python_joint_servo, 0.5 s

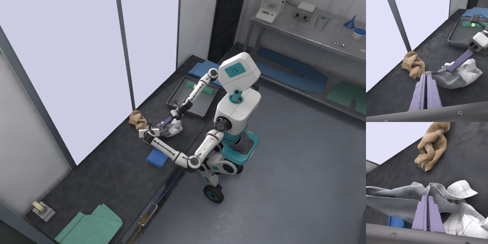R joints 103 -16 -113 79 64 -34 132, 471 290 80, 41 59 -69, -6 -74 -67, 3. L joints 96 96 -84 91 130 -69 -54, 470 448 217, 54 -57 -62, -72 -69 0, 3. Torso joints 252. Base. Camera -290 1231 1639, 33 -53 -78, -81 -58 6
right.servo_j([1.790, -0.272, -1.981, 1.383, 1.109, -0.597, 2.297])
right.gripper.move(0.003)
left.servo_j([1.668, 1.668, -1.465, 1.592, 2.273, -1.204, -0.949])
left.gripper.move(0.003)
torso.move(0.252)
base.move(0.000, 0.000, 0.000)

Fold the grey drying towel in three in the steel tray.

right.servo_j([1.673, -0.300, -1.952, 1.289, 1.042, -0.609, 2.219])
right.gripper.move(0.000)
left.servo_j([1.677, 1.640, -1.446, 1.584, 2.237, -1.230, -0.904])
left.gripper.move(0.005)
torso.move(0.250)
